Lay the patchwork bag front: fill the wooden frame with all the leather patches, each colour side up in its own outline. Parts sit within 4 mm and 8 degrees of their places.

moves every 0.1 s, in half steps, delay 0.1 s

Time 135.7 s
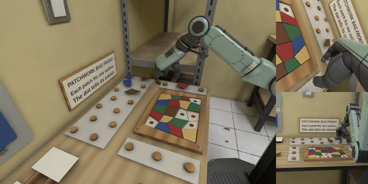C532 R531582412514594530401513505033t520520649i520591650m508553590r487548580e617561363

R438500581507562490500
R439500579506560492500
R444502573506556492500
R449504569505552491500
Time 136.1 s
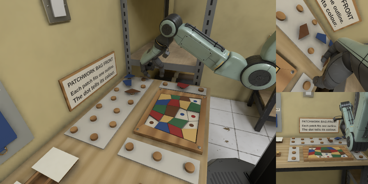C532 R518582429533592522415519548033t520520649i520591650m508553590r487548580e596554372

R454506563503546492500
R459506557502542494500
R467508546501534496500
R477510533501524496500
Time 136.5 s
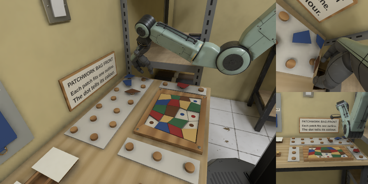C532 R508584443545589508439524576033t520520649i520591650m508553590r487549580e579542381

R488512519501514498500
R497506508
hold
hold
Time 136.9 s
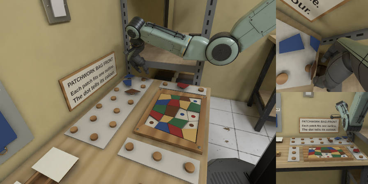C532 R507585445546588505445524580033t520520649i520591650m508553590r487549580e576540383

hold
R498512499
R498524499
R500526497
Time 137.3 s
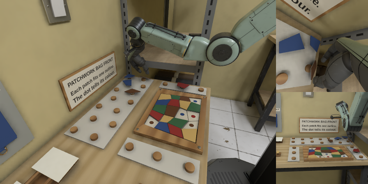C532 R507588445546589506444524580033t520520649i520591650m508553590r487549580e576540383

R500522497
R498518499
R500516500
R500512500
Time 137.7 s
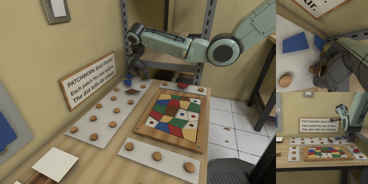C532 R506592445546588506444524580033t520520649i520591650m508553590r487549580e577540382

R500508500500502500500
hold
hold
Rt500502500i500499500
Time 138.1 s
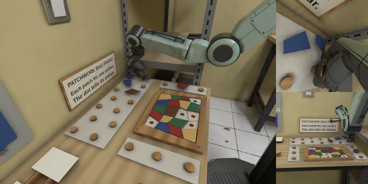C532 R506593445546589506445524580032t520520649i520591650m508553590r487549580e577540382

Rt500505500i500496500
Rt500505500
Rt500505500i500496500
Rt500504500i500496500
Rt500504500i501496500
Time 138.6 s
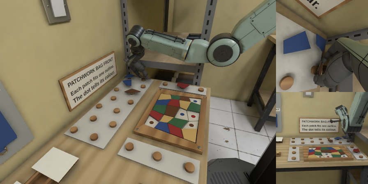C532 R506593445546589505445524580025t520526649i519588650m508553590r487549580e577540382

Rt500503500i501495500
Rt500501500i500499500r500500499
Rt500505499i501494499m500500498r500500498
Rt500510498i501489498m500499496r500500496
Rt501512497i502487497
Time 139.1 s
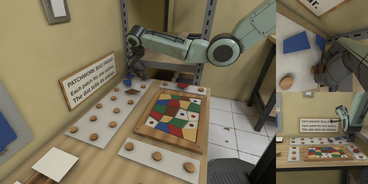C532 R506593445546589505445524580021t520529649i520586650m508553589r487549579e577540382

Ri502488498m500500496r500500496
Rt501511498i502487498m500500496r500500497
Rm500500496r500500497
Rm500500496r500501497
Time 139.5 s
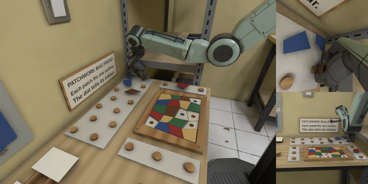C532 R507593445546589505445524580019t520531648i520585650m508552583r487549574e577540382

hold
R501494498m500500496r500501497
R501486498
R500474500t501509498i501490498m500501497r500501497
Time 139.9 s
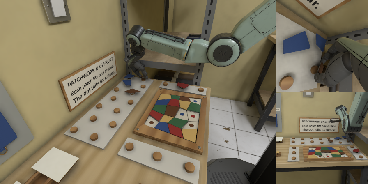C532 R507592445546588505445524580019t520530649i520584650m508552579r487550571e577540382

R498466499501498498500t500505499i500495499
R497476490501494498500t500504499i500496499m500501500r500501499
R495490476504486498500m500500501r500500501
R491496450511472496500t501505499m500500502
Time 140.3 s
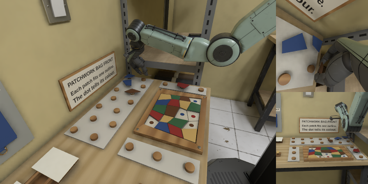C532 R506587442547588509441523577021t520529649i520585650m508553577r487551569e577541381

R486496426515458494500
R484498409518448493500t501506499i501494499
R483498404520444497500t501507499i501493499m500500499
R483502404521444499500t501508499i501492499r500501499
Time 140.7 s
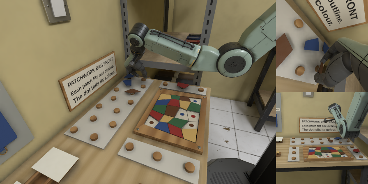C532 R503586428543584534420518557021t520529649i520585650m508553579r487551569e586550368

R485504405520444500500t500510498i501490498m500501498
R484506402519444502500t500511498i501489498r500501498
R486508403519446505500t501512497i502488497
R485510405518446506500m500500499
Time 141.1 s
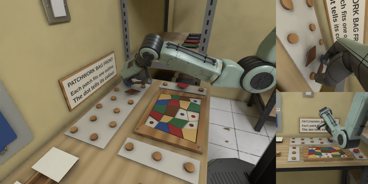C532 R498586408522577560403511521020t520530649i520584650m508554577r487552568e600557358

R486512406518446509500
R489514413515450509500i501489498
R490514424513454510500
R490510447510468507500
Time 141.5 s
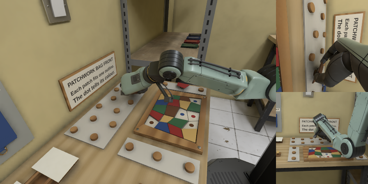C532 R494588388491568573401504483020t520530648i520584650m508554576r487552567e614561354

R494508468505482506500
R495506486500490503500t501509498i501490498
Rt501505499i501494499
Rt500504499i500495499m500500501r500500501
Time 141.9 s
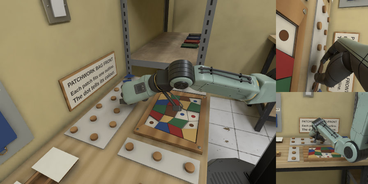C532 R492589382479564573404502471020t520530648i520585650m508554576r487552567e617562354

R502500501m500499502r500499502
hold
R501508498502500501500
R501514498
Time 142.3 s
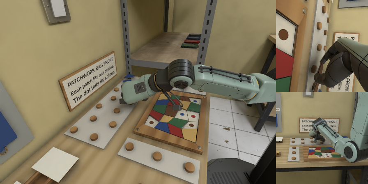C532 R493589382479565573404502471021t520529648i520585650m508553578r487551569e618562354

R501516498504498501500
R501512498
R501512498502498501500
R501508498
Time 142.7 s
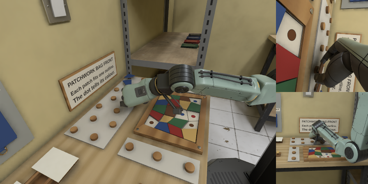C532 R493593382478563574405502470021t520529648i520585650m508553578r487551569e619562354

R500504500
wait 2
R500500500
Rt500504500i500496500m500500501
Rt500501500i500499500
Rt500499500i500501500m500500499
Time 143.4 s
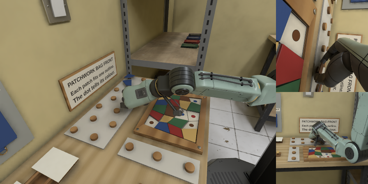C532 R493594382477563574405501469022t520528649i519586650m508553578r487551569e619562354

Rm500500499
Rt500499500i500501500
Rt500499500i500501500
Rt500497500i500503500
Rt500495500i500504500m500499504r500499503
Rt500495500m500500507r500499506
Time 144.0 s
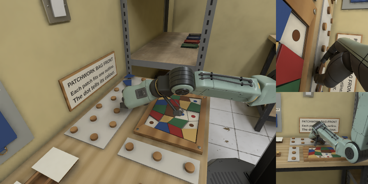C532 R493594382477563574405501469026t520526648i519588650m508553578r487551569e619562354

Rm500500507r500499507
Rt500498500m500500507r500499506
Rr500499504
Rm499500504r500499503
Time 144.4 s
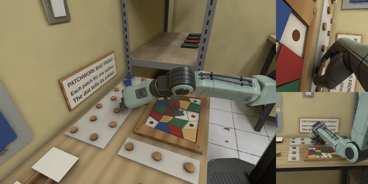C532 R493594382477563574405501469030t520522648i519591650m508552587r487549577e619562354

R500496500
R500490500
R500480500
R500474500
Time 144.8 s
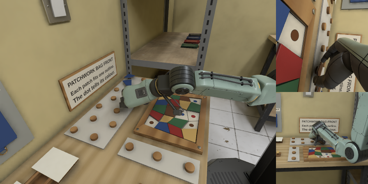C532 R493592382477563574405501469031t520522648i520591650m508552589r487548580e619562354

R500476500
R500480500
R500486500
R500490500
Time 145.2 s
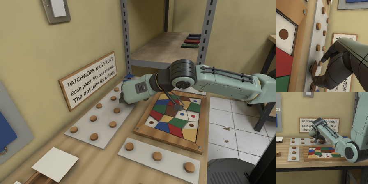C532 R493587382477563574405501469031t520522648i520591650m508552589r487548580e618562354

R500494500
hold
hold
hold
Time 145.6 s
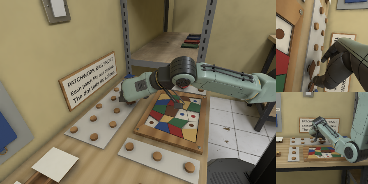C532 R493586382477563574405501469031t520522648i520591650m508552589r487548580e618562354

Rt500499500i500502500
Rt500491502i500510502
Rt500480502i500519502
Rt500473500i500527499
Rt500475497i500523496
hold
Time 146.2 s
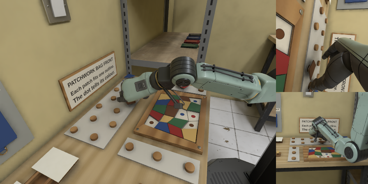C532 R493586382477563574405501469074t519493649i519620650m507552590r487548580e618562354

hold
hold
Ri500503499
R500500500498502499500t500503501i500496501
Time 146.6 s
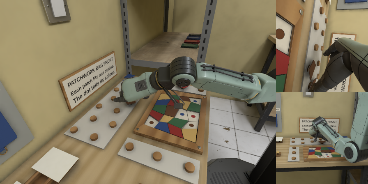C532 R493586382477563574405501469081t519487647i519622649m507552590r487548580e618562354

R499498502496508499500t500507501i500492500
R498496503490518497500t500510501i500490500
R496496505481528495500t500510500i500492499
R494496505474536498500t500510500i500493500
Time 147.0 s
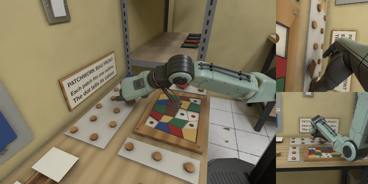C532 R493586383490571570401501485063t520499649i520609650m507552590r487548580e613561353

R494498508470542500500t500510500i500492500
R495498509469544501500t500510500i500490495
R495498509469544501500t500510496i500489489
R495500509469546504500t501511489i502490484
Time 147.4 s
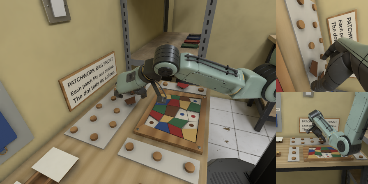C532 R493586384508584554401500514045t520510648i520597645m507552590r487548580e602558354

R495500509471546508500t501510484i502492486
R497500510471544511500t502508484i502497492
R499502512472544514500i501498497
R500504510475544516500t500501498
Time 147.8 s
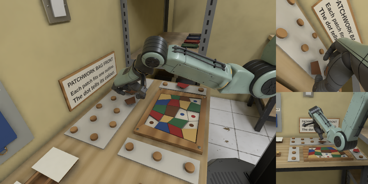C532 R492587385515594529412499547030t522522630i522589631m507552590r487548580e595555355

R498502509475544519500t499503501i500497499m500500498r500500498
R500504510477544520500t500502500i500499500m501500500r500501500
R503506510479544521500t500502500i500497500m501500500r500500499
R501506508480542523500t501500498i500501500m500500501r500500501
